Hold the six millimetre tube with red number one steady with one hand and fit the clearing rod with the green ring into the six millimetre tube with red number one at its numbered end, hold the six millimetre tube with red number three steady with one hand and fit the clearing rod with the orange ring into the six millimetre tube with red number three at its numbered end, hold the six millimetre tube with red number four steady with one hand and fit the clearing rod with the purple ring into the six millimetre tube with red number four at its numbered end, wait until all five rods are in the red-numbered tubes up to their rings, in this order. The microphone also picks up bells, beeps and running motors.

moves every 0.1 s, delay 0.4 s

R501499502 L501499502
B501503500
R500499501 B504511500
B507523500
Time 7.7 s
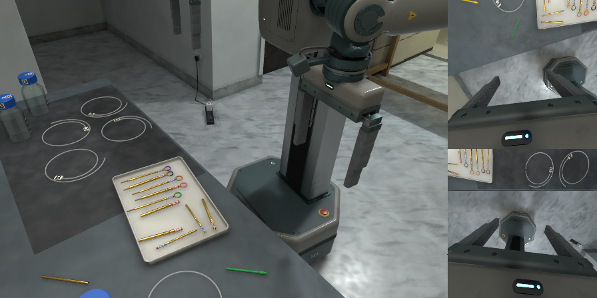C537 R472588497500600500451500587128e423543562 L547601374500600500451500587128e630528394

B510534500
B513543500
B516551500
B517556500
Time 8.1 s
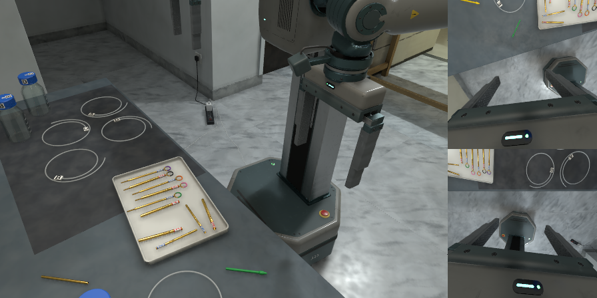C537 R472587495500600500451500587128e423543560 L547600372500600500451500587128e630529392

B518559500
B518559500
R501499503 B518558500
B516554501
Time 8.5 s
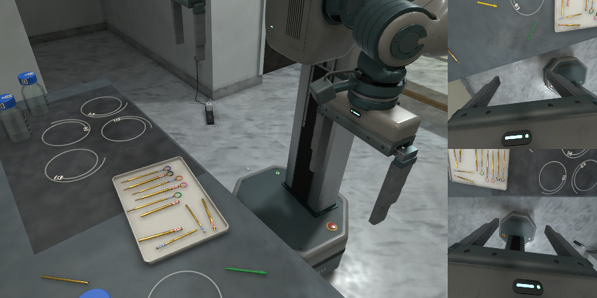C537 R477588474500600500451500587128e427543542 L552601350500600500451500587128e634529374

B515547501
B512539500
B509530500
B506519500
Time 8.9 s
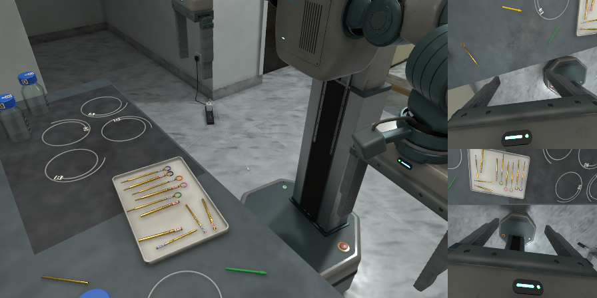C537 R482588447500600500451500587128e433543516 L557601324500600500451500587128e639529348

L501497503
hold
hold
hold
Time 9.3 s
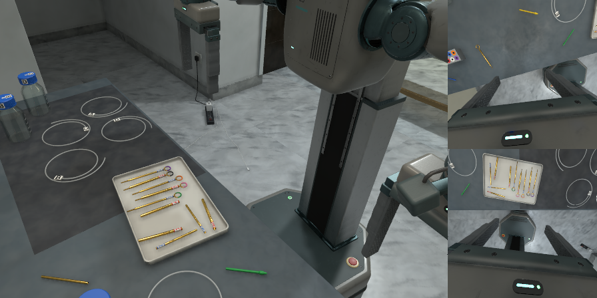C537 R486588431500600500451500587128e436543498 L561601308500600501451499587128e643528330

hold
hold
hold
hold
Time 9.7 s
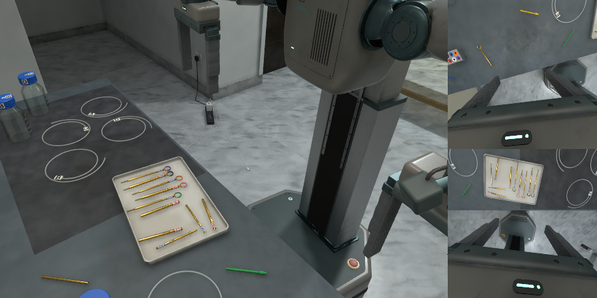C537 R486587432500600500451500587128e437543496 L561600308500600500451500587128e644528328

hold
L500500503
L497504505503500502500
L491512513508499506500e502515497
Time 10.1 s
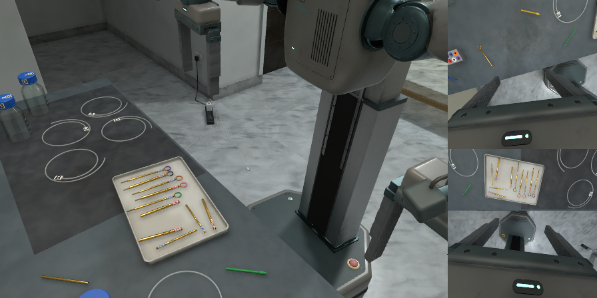C537 R486588430500600500451500587128e437543496 L561601307500600500451500587128e644529328

L483519522514498510500e504523496
L473525533519498515500e502534494
L462527541524497519500e502545493
L451525548527496522500e498553492
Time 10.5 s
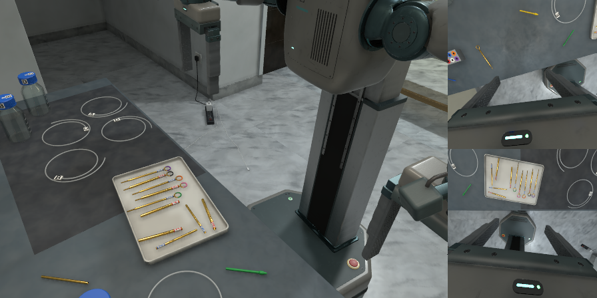C537 R486587431500600500451500587128e437543496 L560602308499600502451497587128e644529328

L441519552530495523500
L434512553531494524500
L430505552531493523500e479559492
L431498547530492522500e475554494
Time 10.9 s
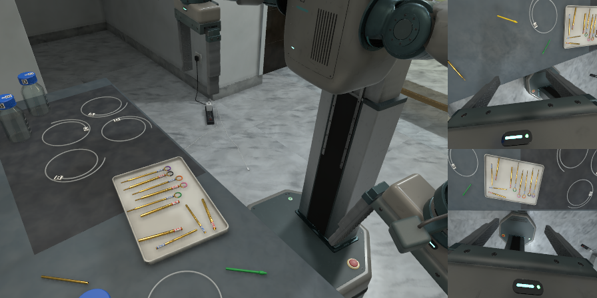C537 R486587431500600500451500587128e437543496 L549611320479594526452467581128e645539326

L432492543528493519500e470548494
L439491537525493516500e470544496
L449490529520494512500e473533497
L462492522515495508500e478524498
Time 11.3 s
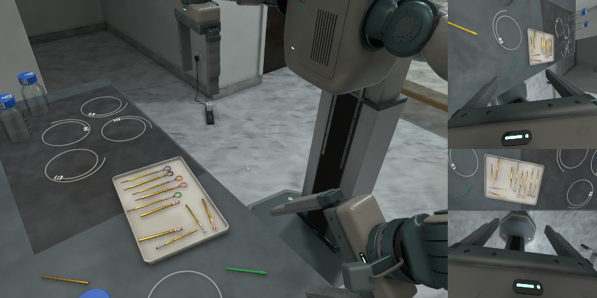C537 R486588431500600500451500587128e437543496 L526616337453569555462428558128e641561323

L475493514509497505500e484516499
L487496508504498503500e492510500
Le496504500
L500499502
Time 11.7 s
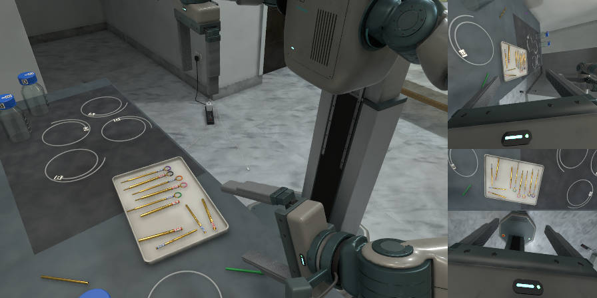C537 R486588431500600500451500587128e437543496 L504613349438540567474409531128e631576321

L501498501500500500500
hold
R500500501500500500460 L501499501500500500460
R497506497500500500460e500500500 L501501501500500500460
